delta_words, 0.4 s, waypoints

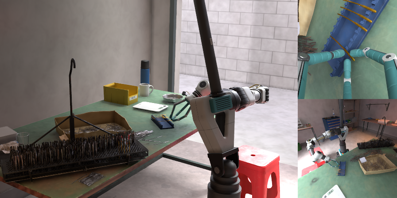R 162 802 2427, -71 67 -21, 65 74 18, 13, tips 0 -13 200, 11 6 199, -11 6 200. Base. Camera 843, 0 27 96, 100 -1 0

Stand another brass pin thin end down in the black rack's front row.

R down 7 tipaway 0 open 1t500500500i500500500m500500500 B500500500
